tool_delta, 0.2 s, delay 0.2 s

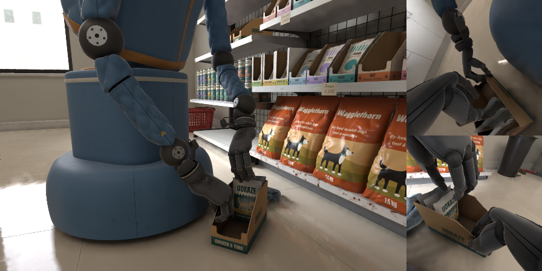R 40 327 653, 6 90 44, 90 14 -41, 0, tips 17 39 124, 24 53 125, 6 54 123, -13 53 121. L 120 245 710, 26 96 -4, 46 -9 88, 23, tips 17 -27 124, 25 -66 125, 6 -67 125, -14 -67 121. Camera 407, 0 17 98, 100 1 0

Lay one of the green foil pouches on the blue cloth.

R500500500500500500500t502517494i499491496m500498499r500497499 L502498508500500500504t500502500i500498500m500498500r500498500
